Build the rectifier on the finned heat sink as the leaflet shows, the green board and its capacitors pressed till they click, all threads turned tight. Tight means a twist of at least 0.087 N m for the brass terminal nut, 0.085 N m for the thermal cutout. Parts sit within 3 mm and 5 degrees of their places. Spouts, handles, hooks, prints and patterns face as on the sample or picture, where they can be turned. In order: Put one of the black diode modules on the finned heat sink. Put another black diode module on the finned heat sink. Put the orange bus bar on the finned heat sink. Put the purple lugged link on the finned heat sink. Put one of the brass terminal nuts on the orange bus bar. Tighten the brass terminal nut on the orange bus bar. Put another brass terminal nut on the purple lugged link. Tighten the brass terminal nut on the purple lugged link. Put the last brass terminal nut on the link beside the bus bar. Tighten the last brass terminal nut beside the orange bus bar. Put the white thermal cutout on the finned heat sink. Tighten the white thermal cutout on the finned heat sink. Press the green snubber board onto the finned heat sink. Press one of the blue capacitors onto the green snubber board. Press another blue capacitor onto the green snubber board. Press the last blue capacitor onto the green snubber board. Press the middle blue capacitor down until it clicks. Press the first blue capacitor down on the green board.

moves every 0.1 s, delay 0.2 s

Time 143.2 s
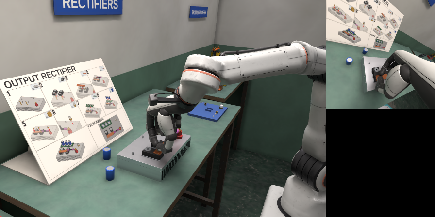C520 R502598428499600500460500592000t524554655i526579657m509564589r485561580l469559572e619531441

R500501499500529499500t501505497i501494497
R500501499499523499500t500502499i500498499
R500501500499514498500t500499500i500501500
R500501500499502498500t500498500i500501500
R500501500500491499500t501497500i500502500
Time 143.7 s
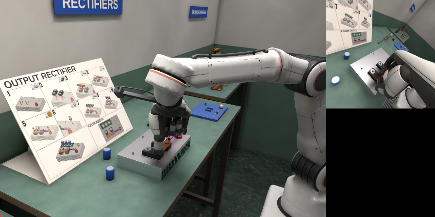C520 R502598428499600500515500599000t524554654i526580657m509564589r485561580l469559572e600537433

R501499501500481500500t500497500i499502499
R502499501500473500500t500497500i499503499
R502498501500466500500i500503500m500499502r500499502l500499502
R502498500500462500500m500499508r500498506l500500504
R502498500499459500500m500497511r500498505l500499505
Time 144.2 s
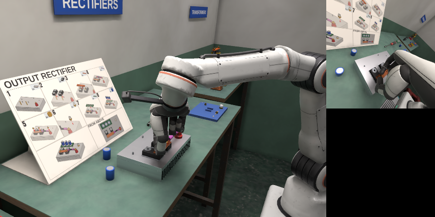C520 R502599428500600501486499599002t524550654i525583656m509564589r485561580l469559572e605535435

R501499501499458501500m499498510r500498509l501497508
R501499501499457501500m499500507
R502498500499457501500m500500503r500499506l501499503
R502498501499461502500i500499500m500501503r500500503l501500502
R501498501499466502500r500500502l501500502
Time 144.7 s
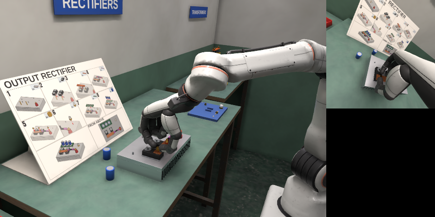C520 R502599428502600501421501561002t524549655i526585657m509561603r486557591l469556582e626529444

R501498501499471502500m500501502
R501498501499475502500r500500501
R501499502499477501500
R500499502499478501500
R500499501499479501500
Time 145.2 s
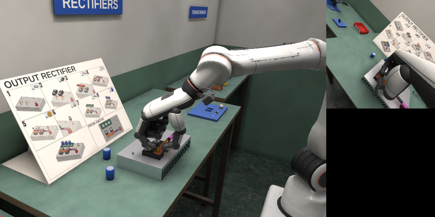C520 R502598428501600501400501508002t524549655i526584657m509562605r486557594l470556584e637529448

R500499501499479501500
R500499501499479500500
R500499501499479500500t500498500i499501499
R500498501499478500500
R500499501499478500500i500501500
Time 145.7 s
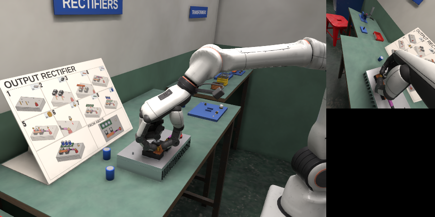C520 R502598428500600501405501469002t524549655i526584657m509562605r486557594l470556584e636529447

R501499501499479500500
R501500501499481500500
R501499501499485500500
R500499500499490499500
R500499501500495500500
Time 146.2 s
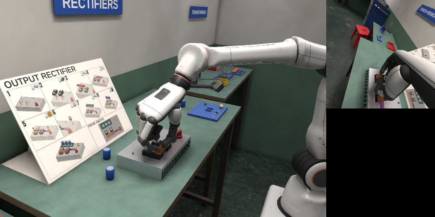C520 R502598428499600500423500436005t524547655i526585657m509562605r486557594l470556584e628529447

R501500501
hold
hold
hold
R501499501500499499500t500506500i500495500
hold
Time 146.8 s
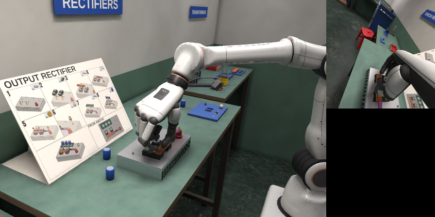C520 R501598428499600500428500431005t524547655i526585657m509562605r486557594l470556584e626529448

Ri500495500
R501499500500501500500t501503500i501495500
R501499501500505501500t500503500i500499499
R501499501500509501500t500503500i500500499
R501499501500513500500t500501499i500496498r500500499
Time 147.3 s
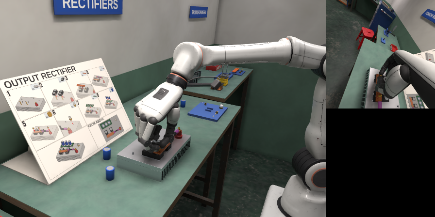C520 R501598428500600500428500431000t524553655i526580658m509562605r486557594l470556584e625529448

R501500501500517500500t501503497i501493497m500500496r500500496l500500497
R501499500500520501500t501505496i501491496l501500496
R502499500500522501500i501492497m500500495r500500496l501501496
R502499501500522501500m500500495r500500496l501501496
R502499501500521501500r500500496
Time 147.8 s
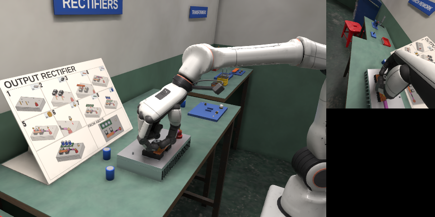C520 R501598428500600500410500456000t524553654i526579656m509562602r486557590l470556581e631529447

R502499501500521500500m500500496r500501496l500501497
R502499501500520500500m500500496r500501496l500501497
R502500501501520500500
R502500501501521500500m500500496r500501496l500501497
R502500501501523500500m500500496l500501497
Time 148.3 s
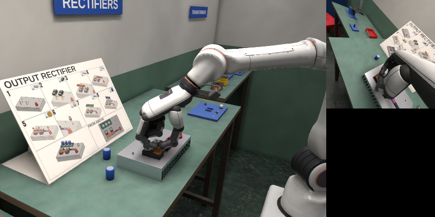C520 R501598428500600499400500494000t524554654i526579657m509562595r486558584l470558576e637529447

R502500501500524500500
R502499501500527500500t501507497m500501497r499502498
R502499501501532500500
R501500500501536500500
R501500500500540499500
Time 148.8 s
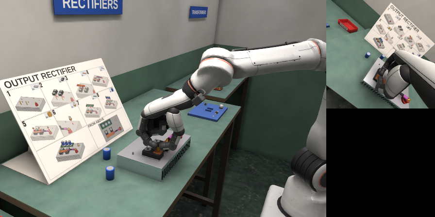C520 R502598428500600499408500540000t524554654i526579657m509563589r486559580l469559572e635529447

R501500500500542499500
R501500500500542499500
R501500500500541499500
R501500500500540498500
R501500499500535498500
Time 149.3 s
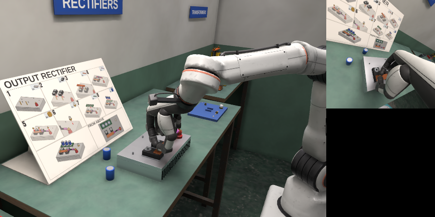C520 R502598428499600499461500592000t524553655i526579657m509563589r486560580l469559572e619531441

R500500499500529499500t501505497i501495497r500501499
R500501500500522499500t500502499i500498499
R500501500499515499500t500499500i500501500r500499500
R501501500499502498500t501498500r500499500
R501500500500491498500t501497500i500502500
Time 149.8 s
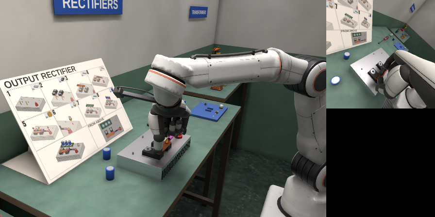C520 R502598428499600501515500599000t523554655i526579657m509563589r486560579l469559572e600537433

R502499500500481499500t500497500i499503500
R502499501500474500500t500497500i500504500
R502498501500467501500i500503500m500500501r500500501l500500501
R501498500500461501500m500499508r500497504l500499502
R502498500500459501500m500497510r500498508l501497508
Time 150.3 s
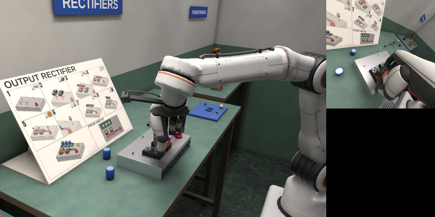C520 R502599428501600500487500599002t524550655i526583657m509563589r486559580l469559572e605535435

R502498501499458501500m499498511r500499506l501498505
R501498501499457501500m499500508r500500504l502497505
R501499501499457501500m500502505r500500503l501498504
R502499501499462501500t500501500m500501503r500500503
R501498501499466502500m500500502r500500503
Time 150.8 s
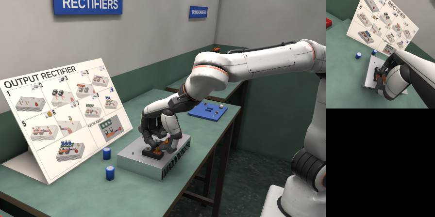C520 R502599428502600501421501561003t524549655i526584657m509561603r486557588l470555580e626529444

R501498501499470502500r500500503l500501502
R501498502499474502500m500500501r500500503
R501498502499477501500i500500499l500501502
R500498501499478501500
R500499501499479501500
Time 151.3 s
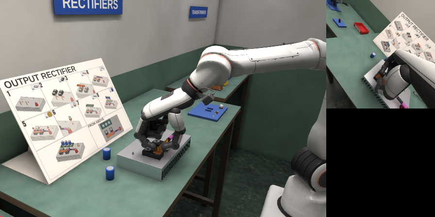C520 R502598428501600501400501508002t524550655i526584657m509561605r486557593l470555584e637529448

R501499501499480501500
R501499501499480500500
R500499501499479500500t500498500i499501500
R500499501499478500500
R501500501500478500500
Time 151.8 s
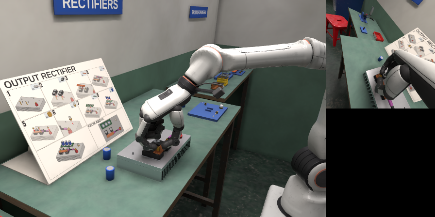C520 R502598428500600501405500469002t524549655i526585656m509562605r486557594l470555585e636529447

R501500501500479500500
R501499501499481500500
R500499501499485500500
R500500500499490499500
R501499501499495499500
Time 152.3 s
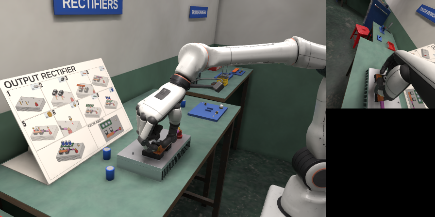C520 R502598428499600501423500436005t524548655i525585657m509562605r486557594l470555585e628529447

R501499501
R501499500500500500500
hold
hold
R501499501
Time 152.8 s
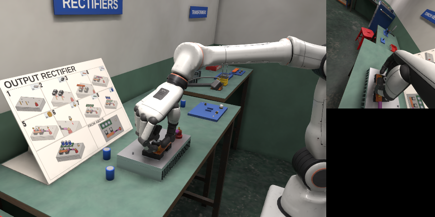C520 R501598428500600500428500431005t524548655i525585657m509562605r486557594l470555585e625529448

Rt500504500i500497500
R501499501500499500500t500506500i500495500
R500499500
Rt500504500i500495500
R501500500500501500500t500503500i500495500
R502500501500505500500t501498500i501495500
R501499500500509500500t500500499i500498499
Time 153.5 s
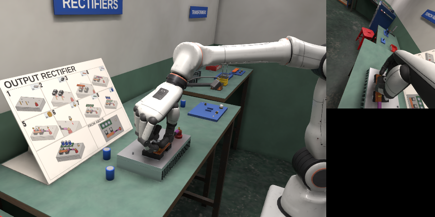C520 R501598428500600500429500430000t524553655i526581657m509561605r486557594l470555585e625529448

R501500500500513500500t501503498i501496497m500500498r500500498l501500498
R501500501500517500500m500500496r500500496l501500496
R501499501500521501500t501505498i501496498m500500495r500500496
R501499501500522501500t501505498i501495498m500500495r500500496l500500496
R502499501500521501500t501506498m500500495r500500496l500501496
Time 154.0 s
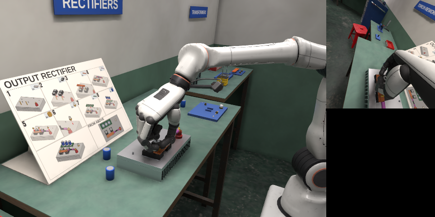C520 R501598428501600500416501445000t524553655i526579657m509562603r486557592l470556583e629529447

R502499501501521501500t501506497i501494497m500500496r500500496
R501499501501521501500t502507497i501493497m500500496r500501496l501501497
R501499501500521500500m500500496r500501496l501501497
R501499501500521500500
R501500500501521500500m500501497r499501497l500501497
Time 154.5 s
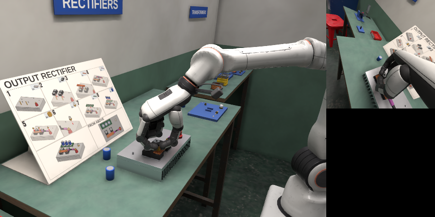C520 R501598428500600500402500482000t524553655i526579657m509562595r486557585l470557577e636529447

R501500500501522500500
R501500500500524500500t501508496i501493496m500501497r499502498l500501498
R501500500500528500500
R501500500500531500500
R501500500500536500500m500501499r500502499l500501500
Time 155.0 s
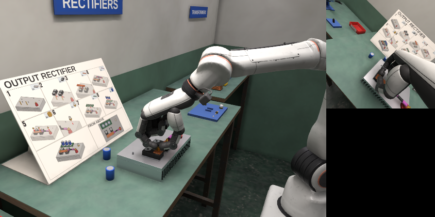C520 R501598428500600500403500524000t524553655i526579657m509563591r486558581l469558573e636529448

R501499500500541500500
R501499500500543499500
R501499500500542499500
R501500499500541498500
R501500499500540498500
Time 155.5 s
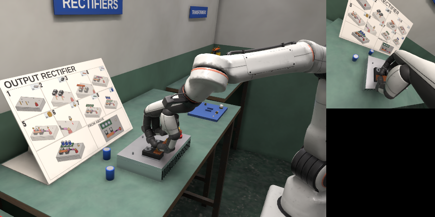C520 R502598428499600499441500581000t524553655i526579657m509564589r486561580l469560572e623530443

R500500499500534498500
R500500499500529499500t502506497i501495497
R501501499499522499500t501502499i500498499
R501501499499514498500t500499500i500501500
R501501500499503498500t500498500
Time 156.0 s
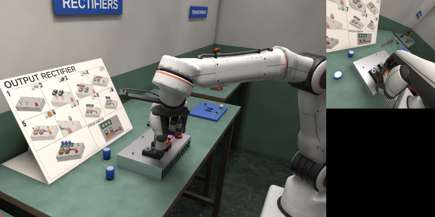C520 R502598428499600501505499600000t523554655i526579657m509564589r486561580l469560572e602536434

R501501500499492499500t500497501i500502500
R501499500500482500500t500496500i500502500
R502499500500474500500i500504500
R502498501500467500500m500499505r500499502l501498503
R502498501500461500500i499502500m500499508r500495505l500498504
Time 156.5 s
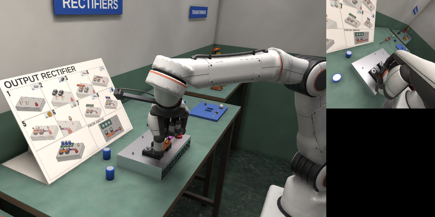C520 R501599428500600500504500600000t524551655i526581657m509564589r486561580l469560573e602536434

R502498500500459500500t501500500m500499508r500497508l501497508
R502499500499458501500m500500509r500499505l500499505
R501499501499457501500m500500503r500500503l500500504
R501498501499457501500m500500503r500500503l501500502
R501498500499461501500m499500503l501500502
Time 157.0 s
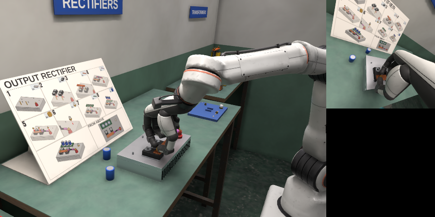C520 R502599428502600501438500579003t524549655i525584657m509562599r486557587l469556580e622530442

R501498501499467502500r500500503l501500502
R501499501499470502500m500500503r500500503l500500502
R501499501499474501500m500500503r500500503l500499502
R501499502499477501500i500499499
R501498502499478501500l501499501
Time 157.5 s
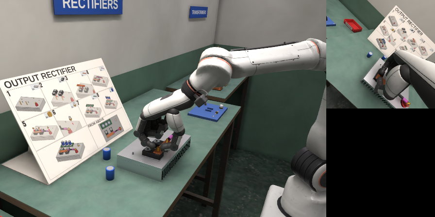C520 R501599428501600501402501522003t524549655i525585657m509562603r486557592l469557583e636529447

R501498501499479501500
R500499501499479501500
R500499501499479500500
R501499501499479500500t500498500i500501500
R501499500499479500500
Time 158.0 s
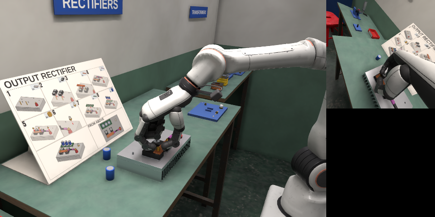C520 R501598428500600501402500481002t524549655i525584657m509562605r486557593l470555585e636529447

R500499501499478500500
R500499501499479500500
R501500501499481499500
R501499501499485499500
R500499500499490500500
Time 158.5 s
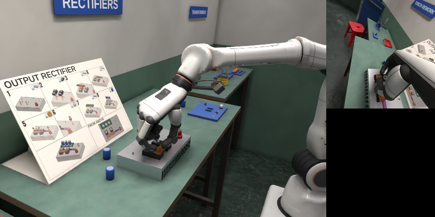C520 R501598428499600501417500444005t524547655i525585657m509562605r486557593l470555585e630529447

R501499500499495500500
hold
R501499501
R501499501500500500500
hold
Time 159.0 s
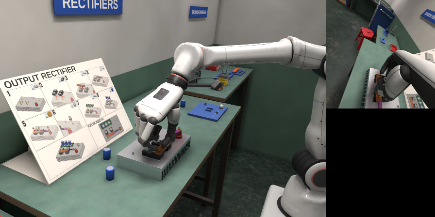C520 R501598428500600500428500431005t524547655i525585657m509562605r486557593l470555585e625529448

hold
R501499501500499500500t500506500i500495500
hold
Ri501495500
R501499501500501500500t500503500i501495500
R501499501500505500500t500503500i501495500
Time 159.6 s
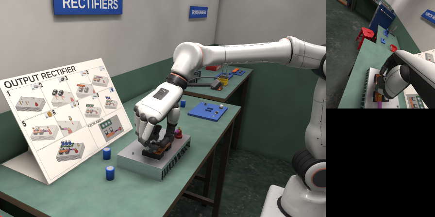C520 R501598428500600500428500430000t524553655i526582657m509562605r486557593l470555585e625529448

R501499500500509500500t500503500i500500499
R501500501500513500500t500501498i500498498
R501500501500517500500t501503497i500495497m500500497r500501497l500501497
R501499501500520501500t502506496i501492497m500499495r500500496l501500496
R501499501500522501500r500500496l501501496
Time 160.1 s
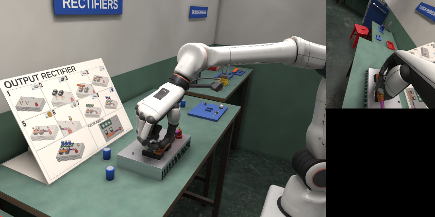C520 R501598428501600500418500442000t524554655i526580656m509562605r486557593l470555585e628529447

R502499501500522501500m500500495r500500496l501501496
R502499500501521501500m500500495r500500496l501501496
R502499500501520500500r500501496
R502499500500520500500m500500496r500501496l500501497
R501500501500521501500m500500496r499501496l500500497
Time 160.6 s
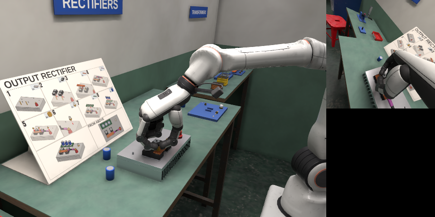C520 R501598428500600500402500479000t524553655i526579657m509562597r486557586l471557578e636529447

R501500500501521501500m500500496r499501496l500501497
R502500500501522500500m500501496l500501497
R501500500500524499500
R501500500500528500500t501507496m500502498r500502498l500501499
R501500500500532500500
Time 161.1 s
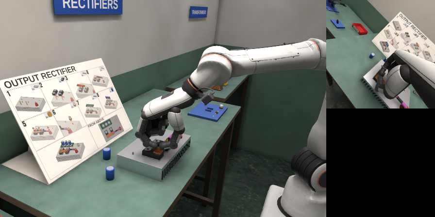C520 R501598428500600500402500519000t524553655i526579657m509562591r486558581l469558573e637529448

R501500500501537499500
R501500500501540499500
R501500500500542499500
R500500500500542499500
R500500499500541499500
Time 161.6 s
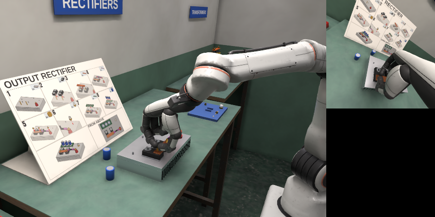C520 R502598428499600500434500575000t524553655i526578657m509564590r486560580l469559573e627529444

R500500499500540499500
R500500500500536498500
R500500500500530498500t502506497i501495497r500501499
R500500499499522498500t500502499i500498499r500501500
R500500500499514499500t500499500i500501500r500499500
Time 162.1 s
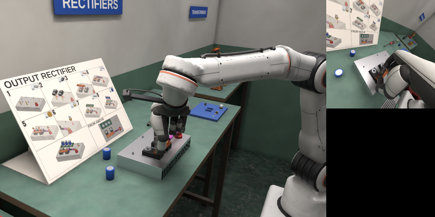C520 R502598428499600500500500600000t523553654i526578657m509564590r486560580l469559573e606535435

R500501500500502499500t500498500i500501500r500499500
R501501500500492499500t500497500i500502499
R502499500500482499500t500496500i499505499m500499504r500499502l500499502
R502498501500474499500i499504500m500499505
R502498501500467500500t501499500m500499508r500498508l500499504
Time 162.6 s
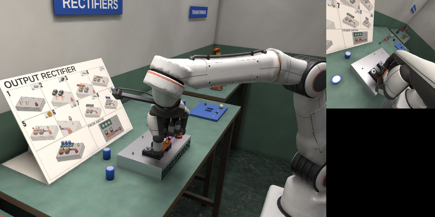C520 R501599428500600500508500600000t523551654i526580657m509564590r486559580l469559573e599537433

R502498500499462501500m500499508l500499505
R502498500499459501500m500499507l501499504
R501498501500458501500m500500506r500500503
R501499501500457501500r500500503l501498504
R502499500499457501500m500500503l501498504
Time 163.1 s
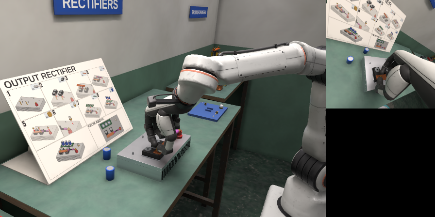C520 R502599428501600500445500583002t524549654i525584657m509561601r486557588l469557579e618531440

R502498501499461502500r499500503l501498504
R501498501499466502500r499500503l500500503
R501499501499471501500
R501498501499475501500
R501498502499477501500
